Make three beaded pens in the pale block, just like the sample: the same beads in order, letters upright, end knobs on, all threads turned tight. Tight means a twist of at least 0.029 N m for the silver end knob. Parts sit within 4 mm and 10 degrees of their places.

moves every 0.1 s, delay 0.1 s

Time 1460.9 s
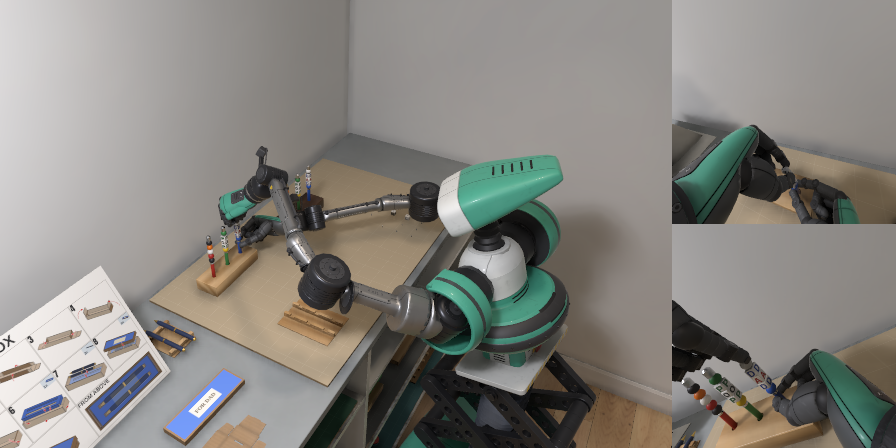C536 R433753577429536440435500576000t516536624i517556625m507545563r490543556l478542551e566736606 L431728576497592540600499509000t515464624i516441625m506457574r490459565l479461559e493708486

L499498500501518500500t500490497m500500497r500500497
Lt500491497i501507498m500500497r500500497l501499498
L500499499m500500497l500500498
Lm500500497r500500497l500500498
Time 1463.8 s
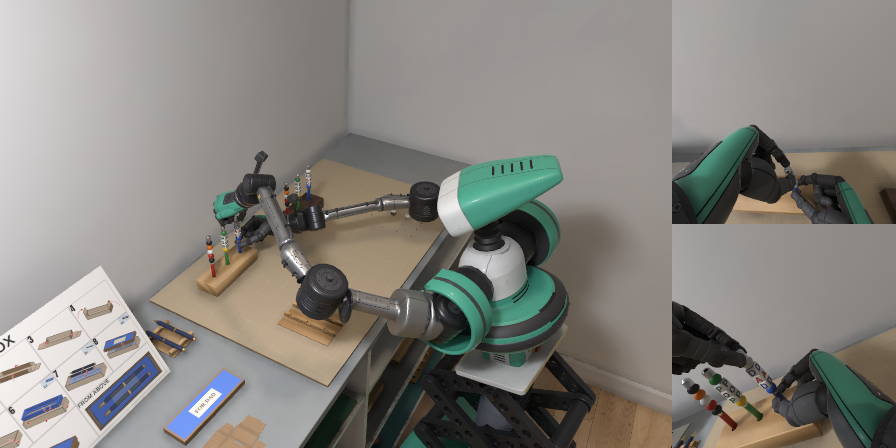C536 R433753577429536440435500576001t516535624i517557626m507545563r490543556l478542551e566736606 L431728576506591540599500486003t515466625i516440626m506457574r490460566l479461559e492712482

R509495507t500498500i500503500 Lt500499499i500502499
R511494509t500494500i499507500m500499504r500499502l500499503 Lt500495498i500506498m500500499r500500499l500500499
R510495509t499495500r500498506 L501500500t501491497i501509497m500500497r500500497l501500497
R506496505m500499508r500499505l501498506 L505500502i501508497
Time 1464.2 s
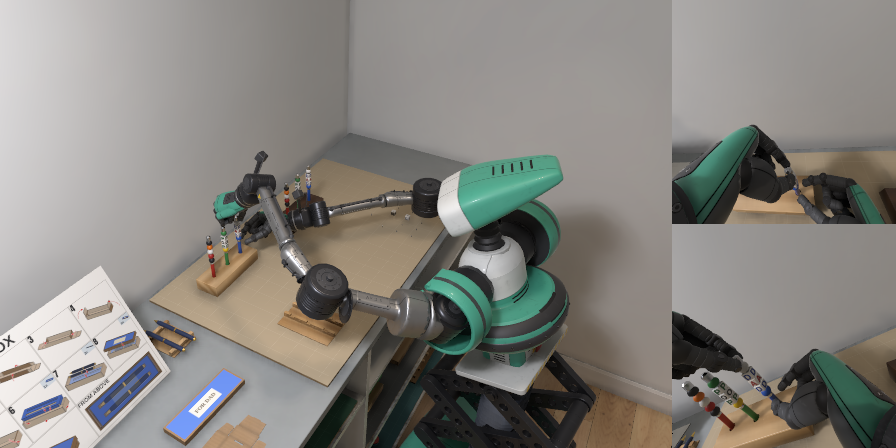C536 R437751581429536440435499576007t516531624i516562626m507544565r490542557l478541552e569735611 L431728576506591540599500486001t515465624i516442626m506457574r490460565l478461559e492712482

R502498501i499502500r500499503l500499504 L508500503t501490497i501508497m500500497r500500497
Rr500500502l500500503 L505500502m500500497r500500497l501499497
Rm499500502r500500502l500500502 L499499500m500500497
Rm499500502r500500502 L496499500m500500497r500500497
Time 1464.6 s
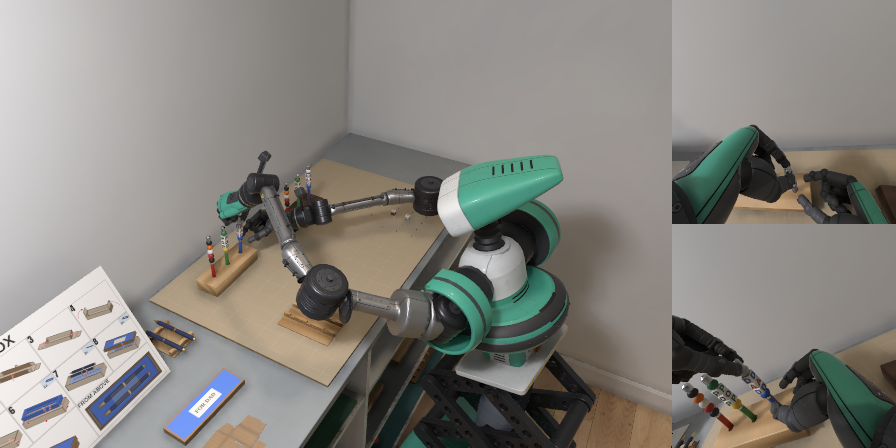C536 R437751581429536440435499576011t515529624i515565626m507543571r490541562l478540557e570735613 L433728577506591540599500487000t515464624i516442625m506456570r490460561l479461555e492712481

Rr500500502 L496500499m500500497r500500497l500500498
Rm500500502r500500502l500500501 L498500499
Lm500500497r499499498l500500498
Rr500499501
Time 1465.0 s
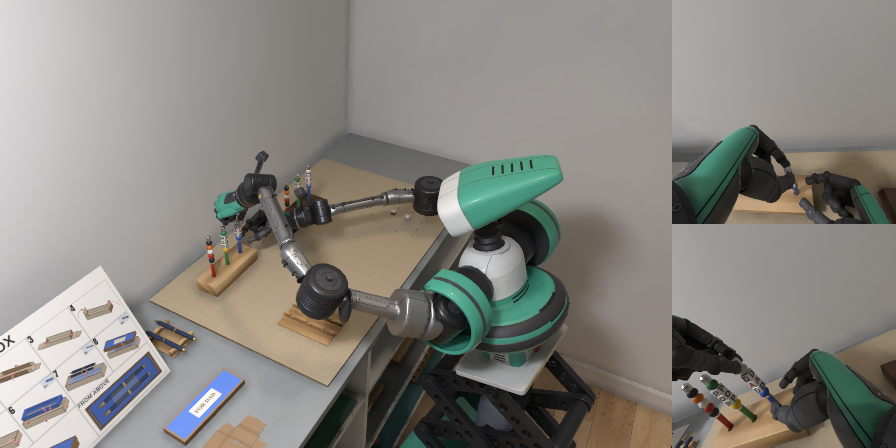C536 R437751581429536440435500576011t515529624i515566626m506543574r490541565l478540559e570735613 L431728576506591540599500486000t515464624i516442625m507456566r491460558l479460553e492712482

Rr500499501
Rl501499501 Lm500499498r500499499l500499499
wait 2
L501499499500494500500r500499499l500499499
L502499500500489500500e503492502
L505499501500492500500
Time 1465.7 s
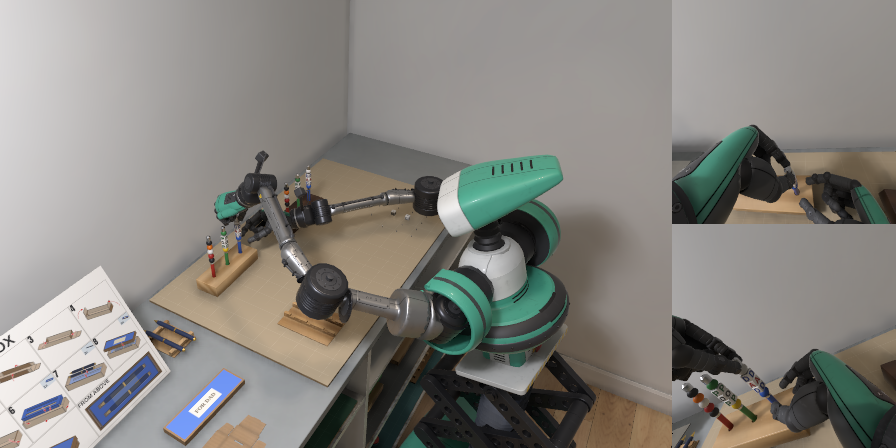C536 R437751581429536440435500576011t515529624i515566626m506543574r490540566l479539560e570735613 L431728576505591540600499490000t515464624i516442625m507455563r490458557l478459551e492712482

L506499501
hold
L499500499
L496500499
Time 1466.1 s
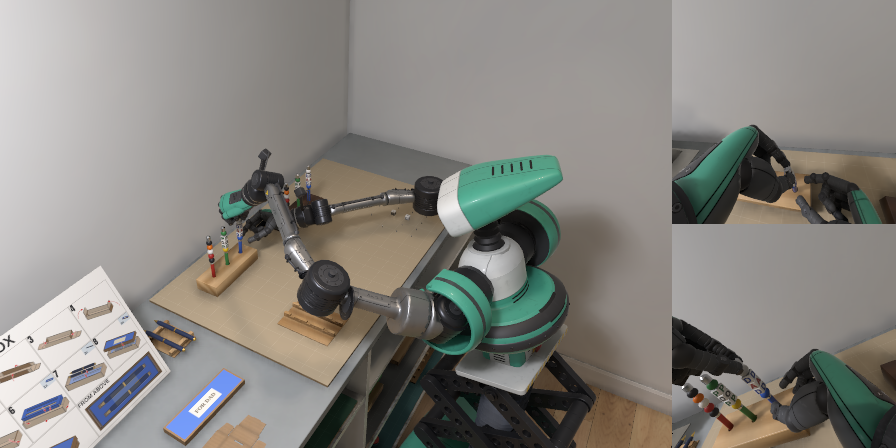C536 R437751581429536440435500576011t515529624i515566626m506543574r490540566l479539560e570735613 L433728577502591541600499497000t515464624i516442625m507455563r490458556l478458551e493710482

L495500499
hold
hold
hold
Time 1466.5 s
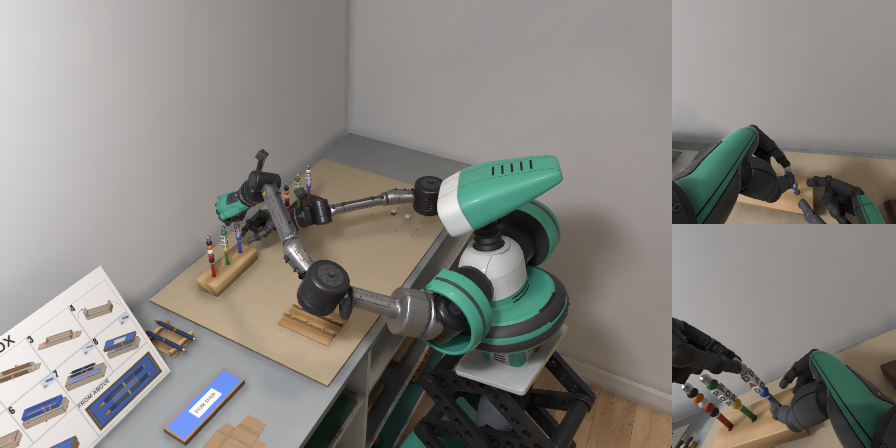C536 R437751581429536440435500576011t515529624i515566626m506543574r490540566l479539560e570735613 L431728576502591541600499497000t515464624i516442625m507455563r490458556l478458551e493710483

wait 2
Lt501496499i501504499
R501499500 Lt500501500i500501500
R506495504499499500500 Li500499500
R513489508e511491515 Lt500502500i500498500
R522486508500500500500e517490522 Lt500502500i500497500
R530486506 Lt500503500i499497500
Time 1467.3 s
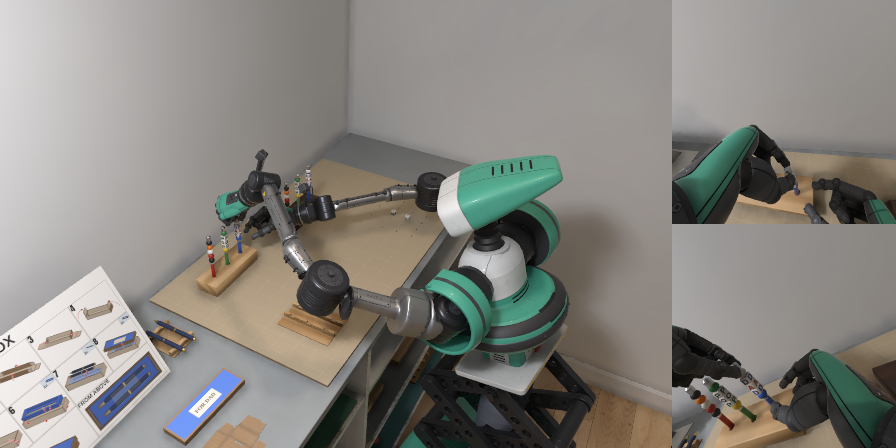C536 R441748584429536439435500576011t515528624i515566626m506543574r490540566l479539560e572734616 L431728576502591541600499497004t515466624i516440626m507455563r490458556l478458551e493710483

R538487504 Lt500505500i499495500m500500502r500500503l500501503
R542487502 Lm500503504r500501504
R539489501e528494524 Lm500501507r500503505l501502506
R534491500 Lm500500504r500501506l500501503
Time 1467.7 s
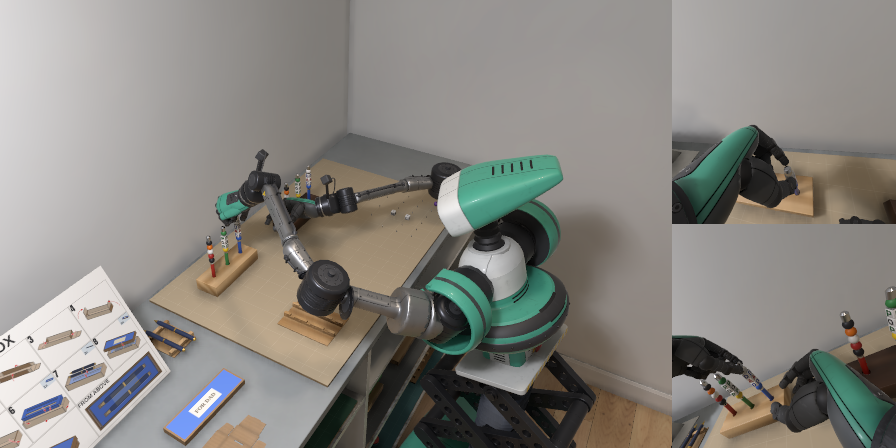C536 R458742585429536439435500576011t515528624i515566626m506543574r490540566l479539560e584732629 L431728576502591541600499497010t515471624i515435626m507457566r490459559l478459553e493710483

R526493500 L500499499m500500503
R518494500 Lm500500502r500499503l500500502
R510497500 Lr500500502
Lm499500502
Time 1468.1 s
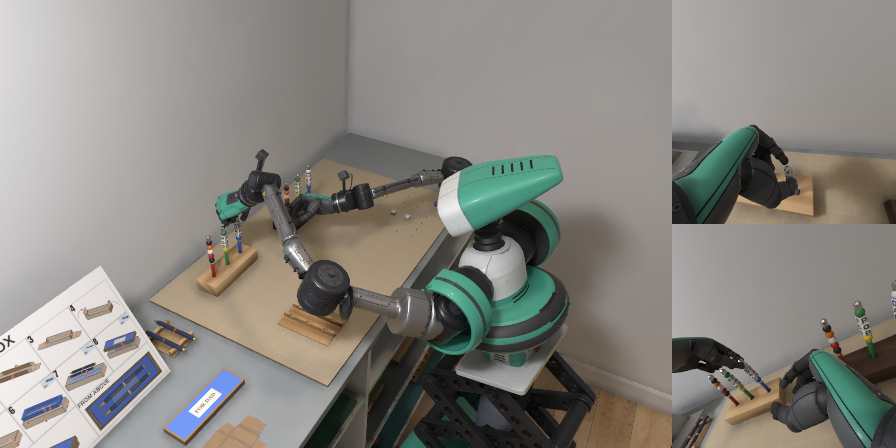C536 R468739585429536439435500576011t515528624i515566626m506543574r490540566l479539560e592731635 L431728576502591541600499497011t515471624i515435626m507457570r490459564l478460557e493710483

Lm499500502l500500502
Lm500500502r500500501
Lm500500502
Lm500499502l501501501
L500493499
L500481498
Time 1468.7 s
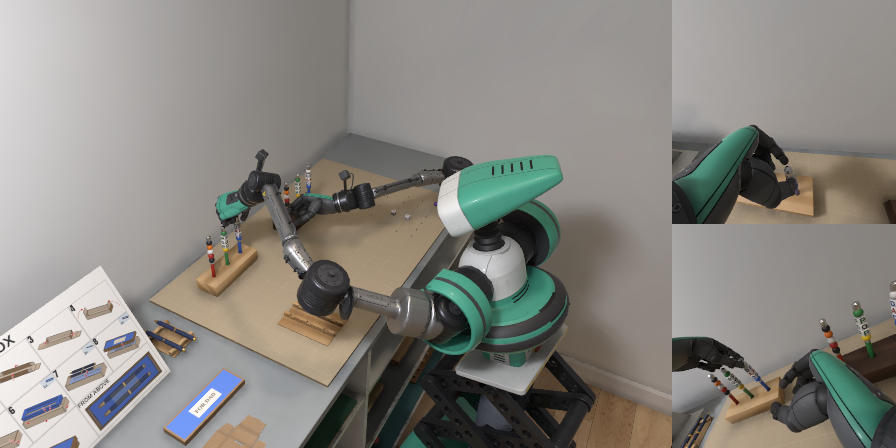C536 R468739585429536439435500576011t515528624i515566626m506543574r490540566l479539560e593731635 L431728576502591541600499497011t515471624i515435626m506457573r490460566l478461559e493710483

L497477491500497501500
L492483479500492501500
L486492467500487500500
L482497460500483500500
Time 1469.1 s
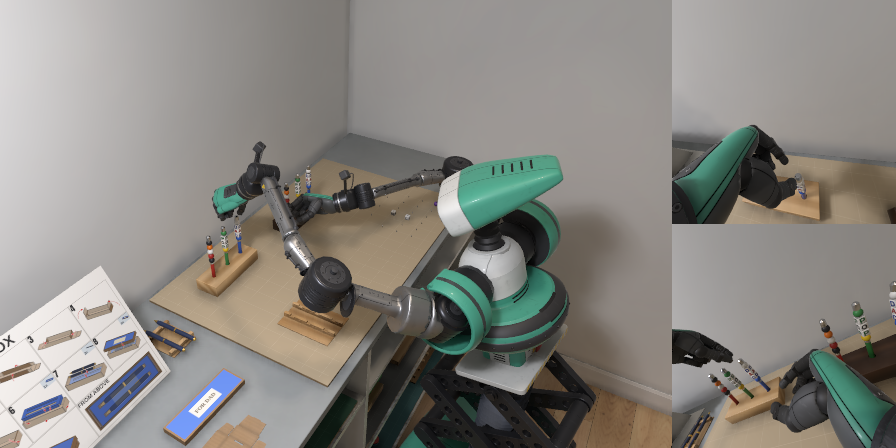C536 R468739586429536439435500576011t515528624i515566626m506543574r490540566l479539560e593731635 L429721572499591541600500503011t515471624i515435626m506456574r490460566l479461560e494708482

L482499460500483500500e503498484
L484499464500485500500
L488499471499488500500
L490499479499491500500
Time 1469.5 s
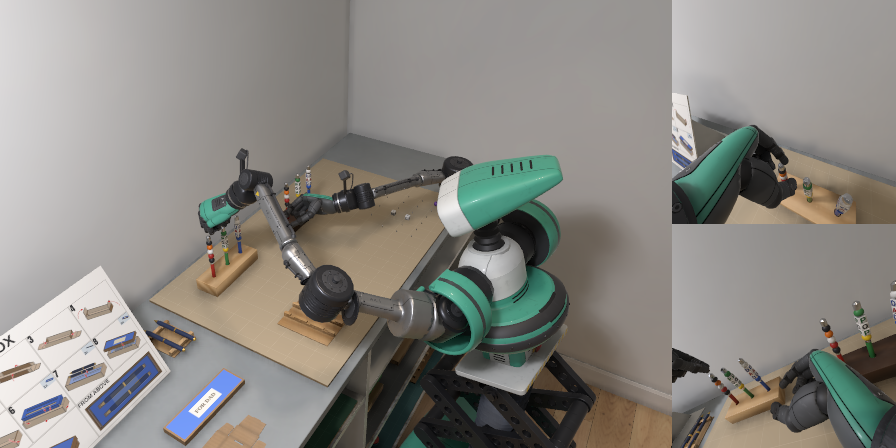C536 R468739585429536439435500576011t515528624i515566626m506543574r490540566l479539560e593731635 L421720555489591540596500526011t515471624i515435626m506456574r490460566l479461560e495708475

L494499487499494500500
L498500494
hold
L500500500
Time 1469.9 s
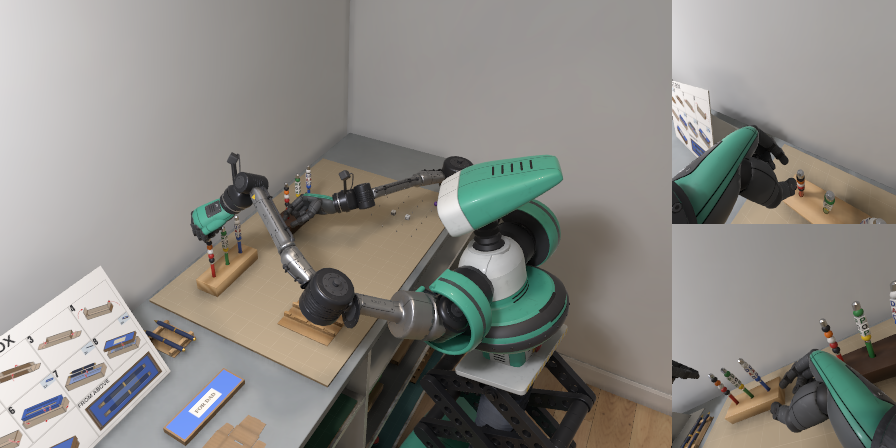C536 R468740585429536439435500576011t515528624i515566626m506543574r490540566l479539560e593731635 L418720548486591538593500535011t515471624i515435626m506456574r490460566l479461560e495708474

hold
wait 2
L498505506
L496510511
L495513511
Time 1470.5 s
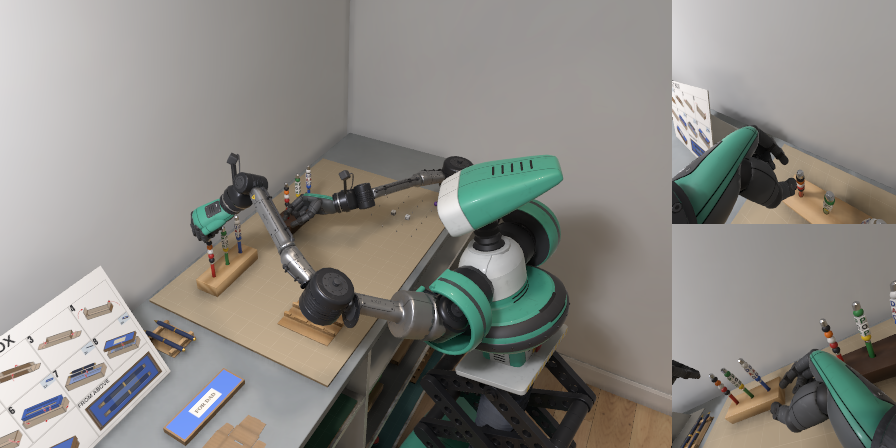C536 R468739585429536439435500576011t515528624i515566626m506543574r490540566l479539560e593731635 L418721549486591538594500535011t515471624i515435626m506456574r490460566l479461560e495708475

L497514508
L499512503
L500508500
L501505499
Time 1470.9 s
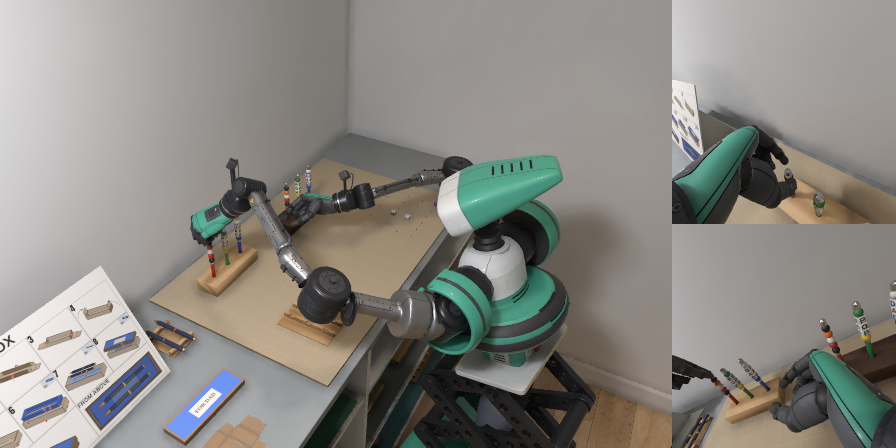C536 R468740586429536439435500576011t515528624i515566626m506543574r490540566l479539560e593731635 L416727553486592538594500535011t515471624i515435626m506456574r490460566l479461560e494710477

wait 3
L500499500
hold
hold
Lt500498500i500504500
Lt500495500i500506500
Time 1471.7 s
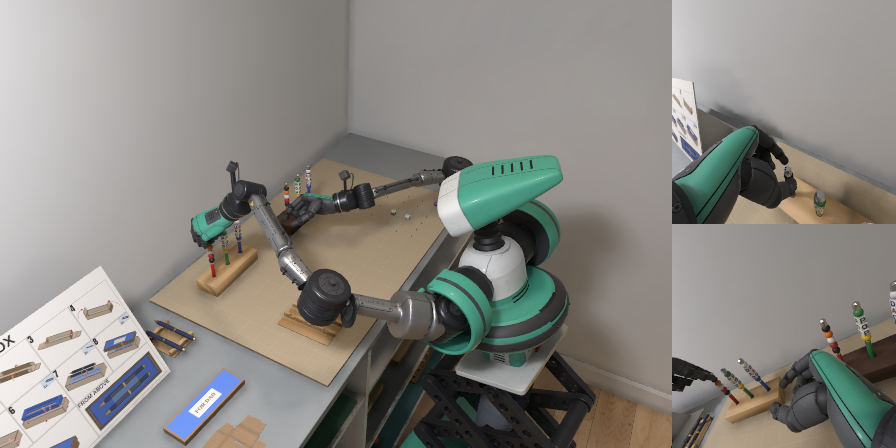C536 R468739585429536439435500576011t515528624i515566626m506543574r490540566l479539560e593731635 L416728553486592538594500535011t515471624i515435626m506456574r490460566l479461560e493711476

L500499501i501506500
Lt500496500i501506500
Lt501496500i501506500
Lt500496500i500506500
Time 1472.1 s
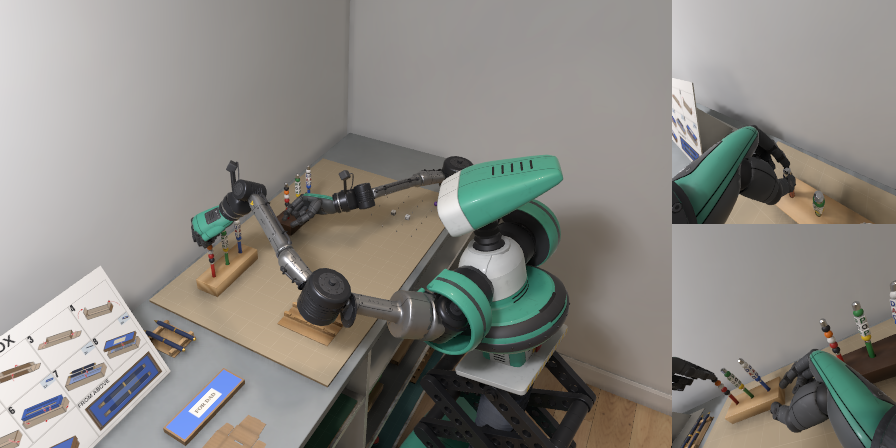C536 R468739585429536439435500576011t515528624i515566626m506543574r490540566l479539560e593731635 L416728553486592538594500535003t515467624i516441626m506456574r490460566l479461560e493711476

Lt500498500i500503499
L501500498t500494498i501507497m500500498r500500498l500499498
L506501495t501491497i502509496m500500497r500500497l501500497
L509500492m500500497
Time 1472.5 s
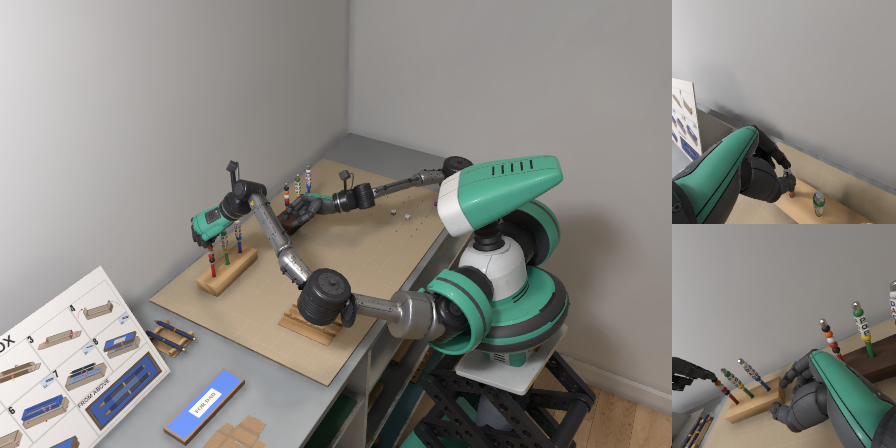C536 R468739585429536439435500576011t515528624i515566626m506543574r490540566l479539560e593731635 L416728553486592538594500535002t515466625i516443626m506456574r490460566l479461559e493711476

L506499493t501490497i502509497m500500497r500500497l501500497e503497491
L500500496i501509497m500500497r500500497e502498496
L497500499t500493498i500507498m500500497l500500497
L495500499500500500500t500495499i500505499m500500497r500500497l500499498
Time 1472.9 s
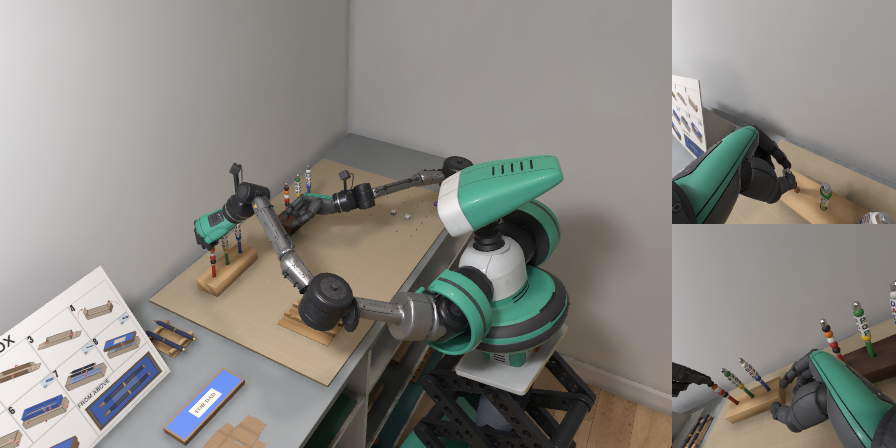C536 R468739585429536439435500576011t515528624i515566626m506543574r490540566l479539560e593731635 L418728550485591538594500535000t515465624i517444625m506456570r491460562l480461556e494710473

Lr499499498
Lt501495499l500499500
hold
hold
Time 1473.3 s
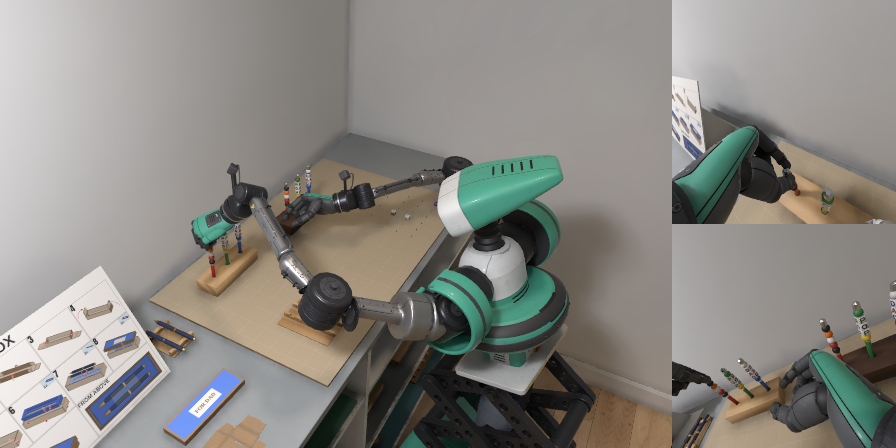C536 R468739585429536439435500576011t515528624i515566626m506543574r490540566l479539560e593731635 L417728550486591538594500535001t515466625i516444626m506456567r490459560l479460554e494711473

L500500500
hold
hold
L499500501
L497500502
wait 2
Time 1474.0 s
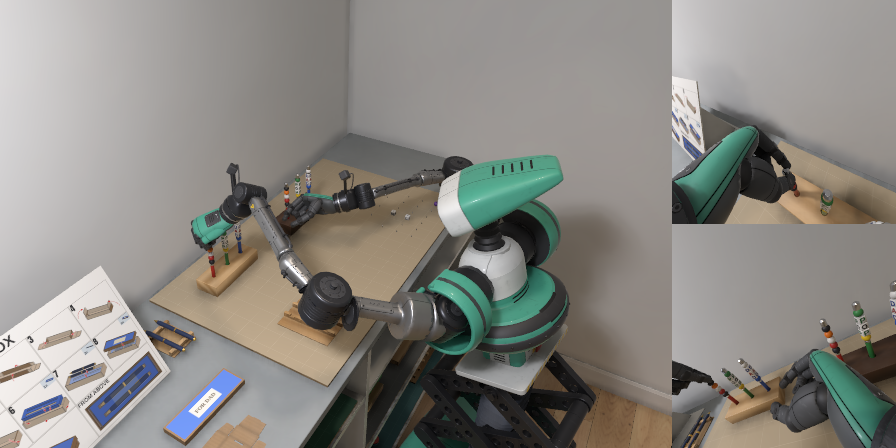C536 R468739585429536439435500576011t515528624i515566626m506543574r490540566l479539560e593731635 L416728550486591538594500535001t515466625i516444626m506456567r490459560l479460554e494711474

hold
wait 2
Lt500497499i500503499
Lt499500500i500501500
Lt500501500i500499500
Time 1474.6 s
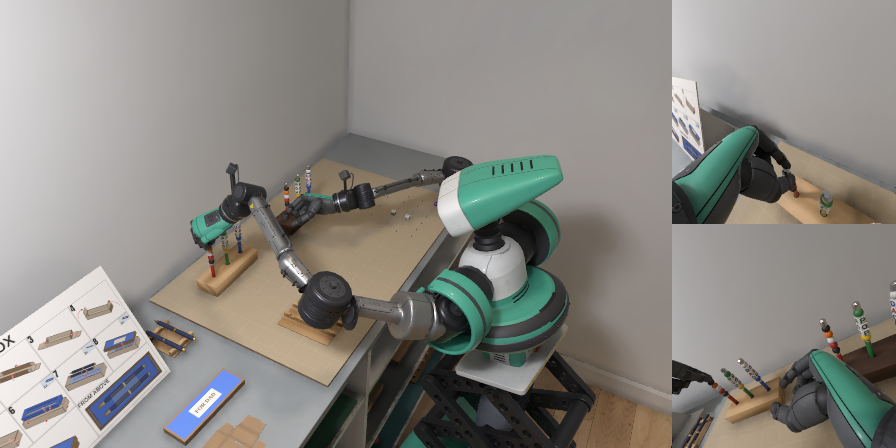C536 R468739585429536439435500576011t515528624i515566626m506543574r490540566l479539560e593731635 L416728550486591538594500535001t515466625i516444626m506456567r490459560l479460554e494711474

Lt500502500i500498500
Lt500502500i500497500
Lt500503500i499497500
Lt500506500i499492500m500500502r500500502l500500502
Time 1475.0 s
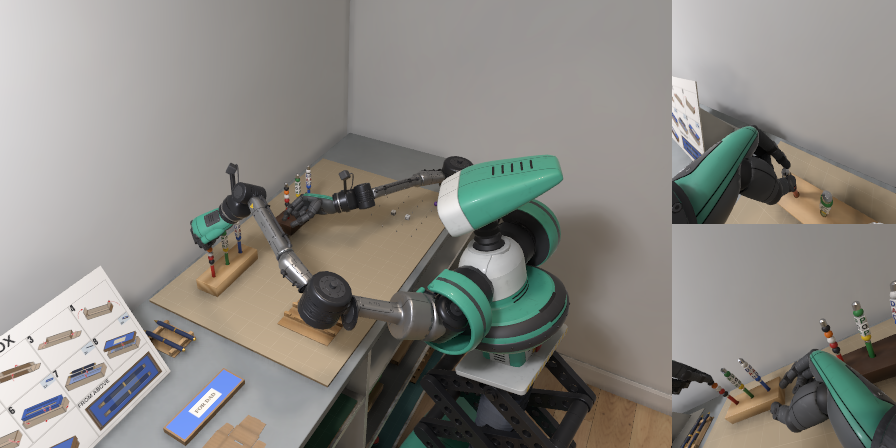C536 R468739585429536439435500576011t515528624i515566626m506543574r490540566l479539560e593731635 L416728550486591538594500535004t515468625i516442626m506456567r490459560l479460554e494711474

Lt500504500m500499503l500501504
Lm500499504
Lm500500502r500500502
Lm500500502r500500502l500500502
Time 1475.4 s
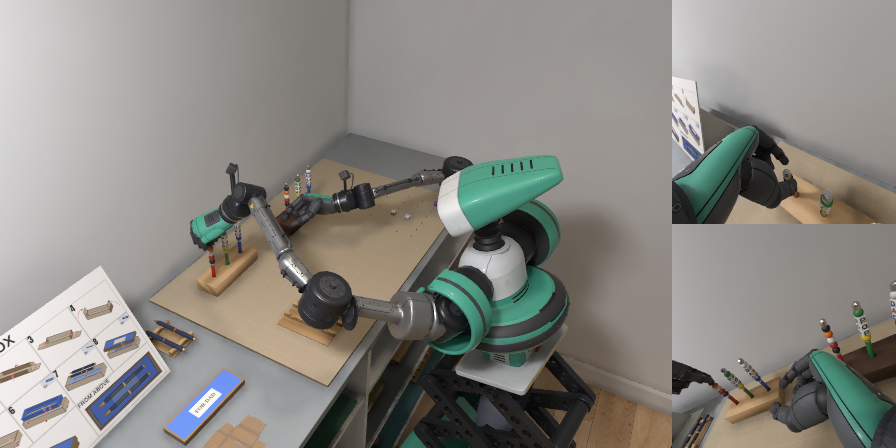C536 R468739585429536439435500576011t515528624i515566626m506543574r490540566l479539560e593731635 L416728550486591538594500535012t515472625i515435626m506455571r490459562l478461558e494711474

Lm500500502r500500502
Lr500500502
Lr500500502l501500501
Lm500501501
L502499500
L505498499m500501501
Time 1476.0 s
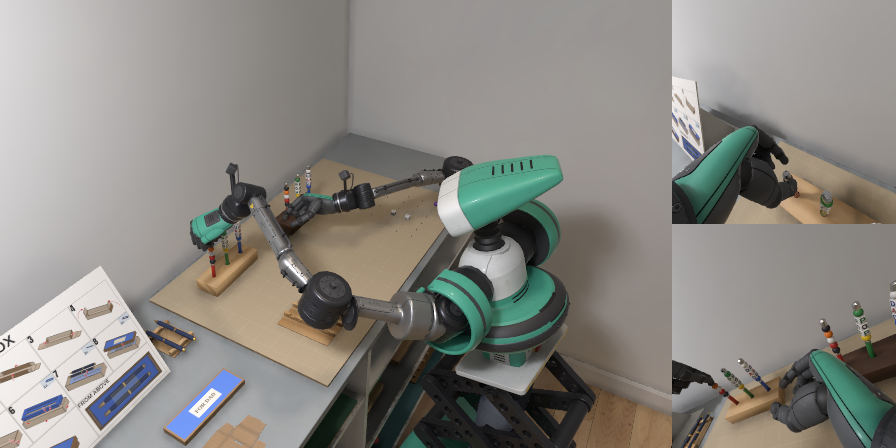C536 R468739585429536439435500576011t515528624i515566626m506543574r490540566l479539560e593731635 L416728550486591538594500535013t515472625i515434626m506456573r490459565l479461560e494711474

L505498499
Lm500500501
hold
hold
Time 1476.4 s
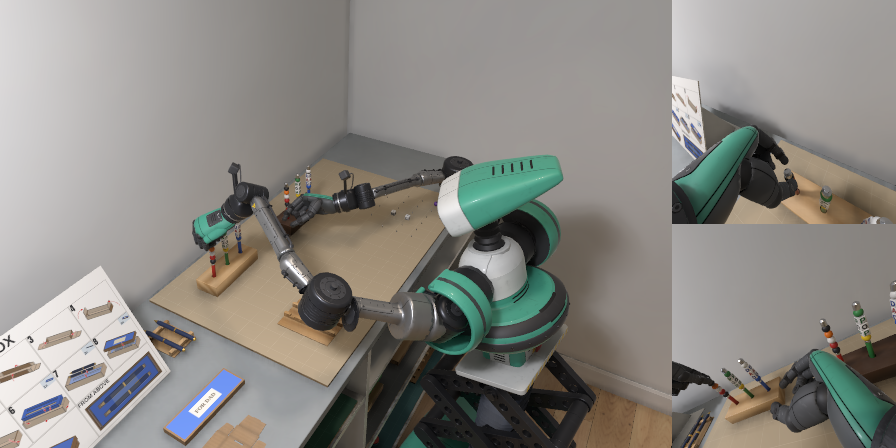C536 R468739585429536439435500576011t515528624i515566626m506543574r490540566l479539560e593731635 L417728550485591538593500535012t515472625i515434626m506456574r490459565l479461560e494711473

hold
L502499500
L504499500
hold
hold
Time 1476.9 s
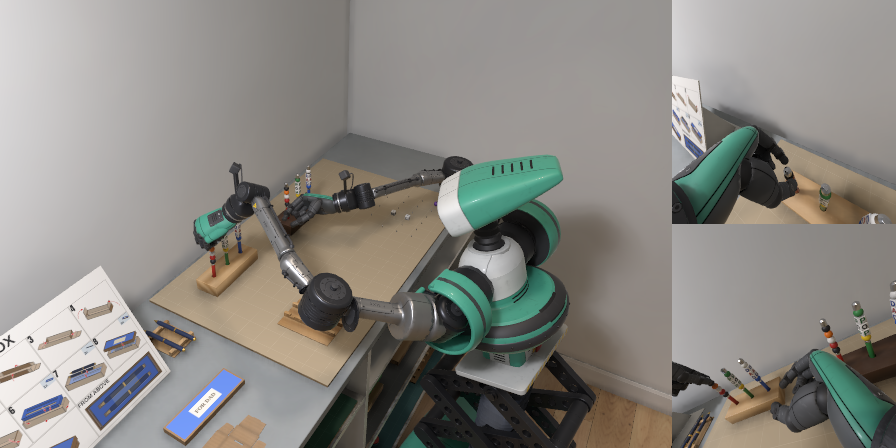C536 R468739585429536439435500576011t515528624i515566626m506543574r490540566l479539560e593731635 L418728550485591538593500535012t515472625i515434626m506456574r490459565l479461560e494711473

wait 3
Lt501494500i501507500
L500500499
Lt500494500i500508500
Lt500495500i501508500
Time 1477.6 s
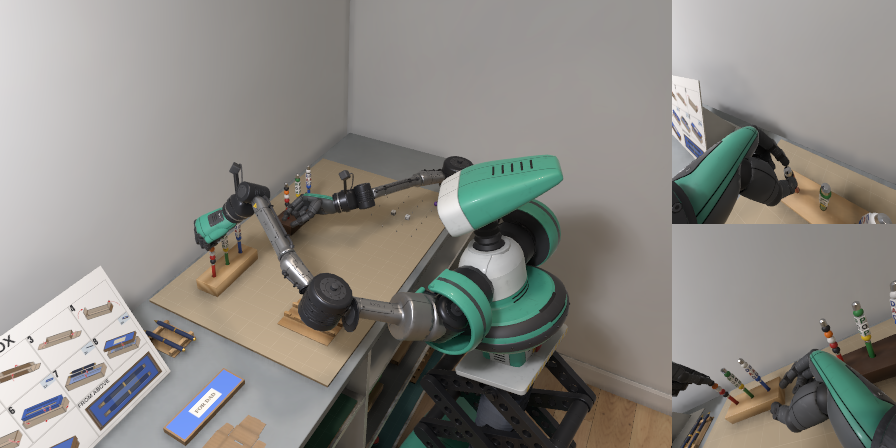C536 R468739585429536439435500576011t515528624i515566626m506543574r490540566l479539560e593731635 L418728550486591538594500535006t515469625i516439626m506456574r490459565l479461560e494711473

Lt500495500i501507500
Lt500497499i501505498
Lt500493497i501508496m500500498r500500499l500500498
Lt501490496i501510496m500500497r500500497
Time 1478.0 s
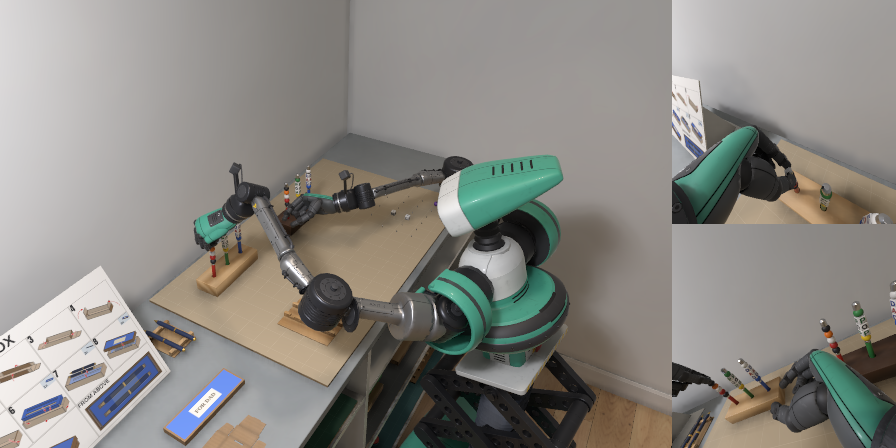C536 R468739585429536439435500576011t515528624i515566626m506543574r490540566l479539560e593731635 L418728550485591538594500535002t515466625i516443627m506456574r490459565l479461560e494711472

L501500500l501500497
L503500501t501490497m500500497r500500497
L501499500m500500497r500500497l501499497
L498499499m500500497
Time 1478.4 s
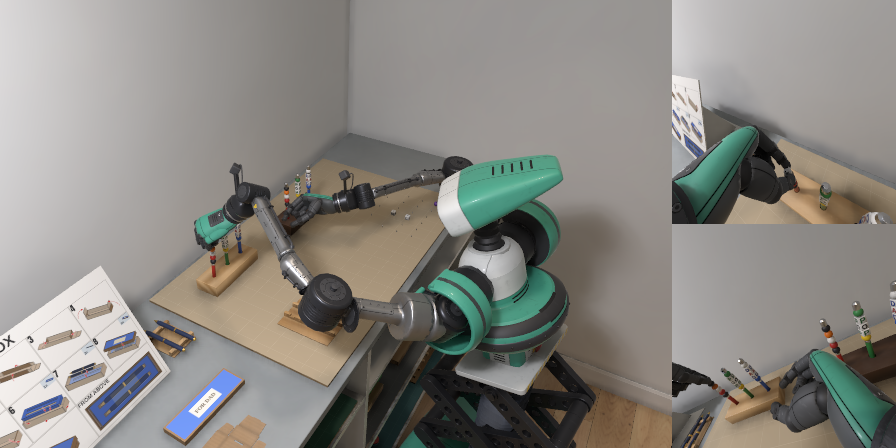C536 R468739585429536439435500576011t515528624i515566626m506543574r490540566l479539560e593731635 L419728550486591538594500535001t515465624i516443626m507456571r490459563l479461557e494711472

L496500499m500500497r500500497l500500498
L496500499m500500497r500499497l500500498
L497499499
L499499499m500500497r500499497l500499498
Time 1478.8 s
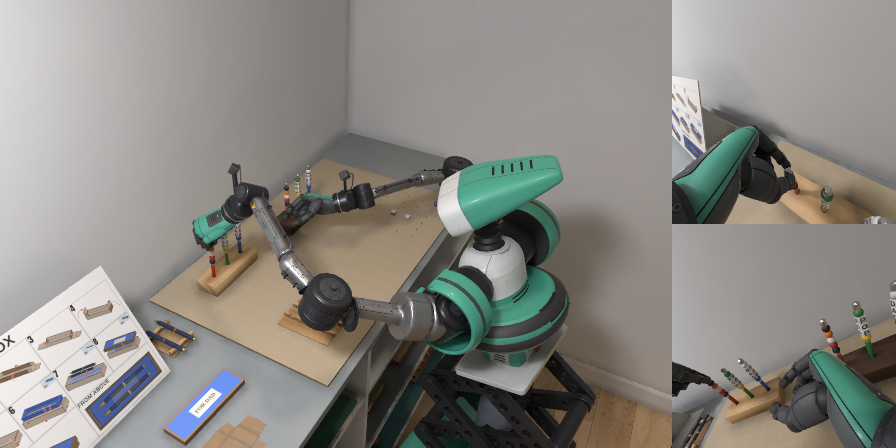C536 R468739585429536439435500576011t515528624i515566626m506543574r490540566l479539560e593731635 L417728550486591538594500535001t515465624i516443626m507456567r490459559l479460554e494711473

hold
hold
Lm500499498r500499499l500499499
hold
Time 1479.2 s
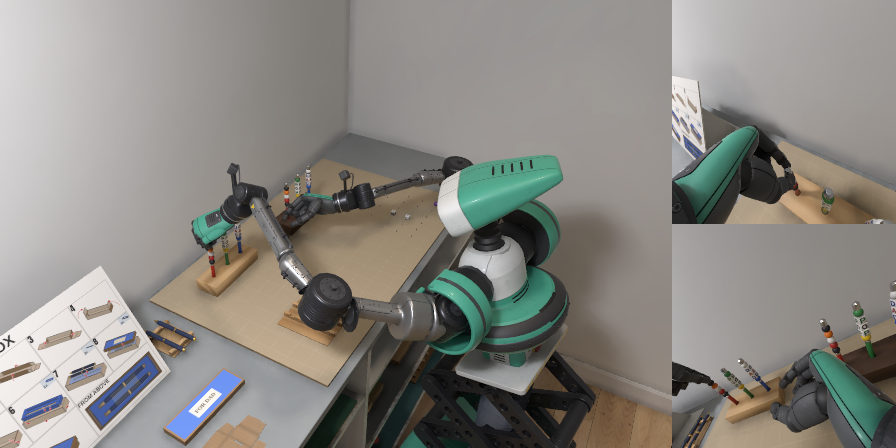C536 R468739585429536439435500576011t515528624i515566626m506543574r490540566l479539560e593731635 L417728550486591538594500535001t515465624i516443626m507456565r490458557l478459552e494711473

hold
L500500500
L499500501
hold
